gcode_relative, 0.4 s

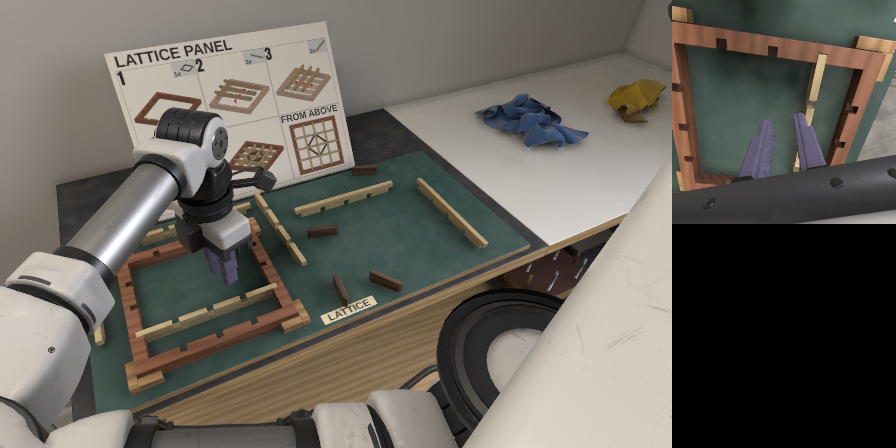R 658 -9 69, -1 0 -100, -100 -2 1, 22. Camera 233 204 567, 51 -55 -67, -72 -69 2

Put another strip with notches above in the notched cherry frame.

G91 G1 X12.4 Y-33.6 Z3.1 A0.1 B-0.3 C16.0 S22.2
